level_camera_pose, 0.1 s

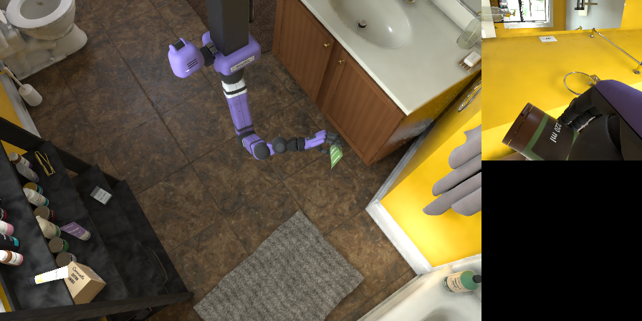R 382 1514 683, 86 37 -36, 51 -71 49, 43, tips 17 15 122, 21 72 123, 4 73 123, -13 76 119, -28 77 107. Base. Camera 1605, -1 92 38, 100 1 0
R596879421586537464551429549043t500500500i500500500m500500500r500500500l500500500 B500500500

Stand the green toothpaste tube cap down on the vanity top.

R606876431589532469545434560028t498540485i499479495m500489496r500495499l501496500
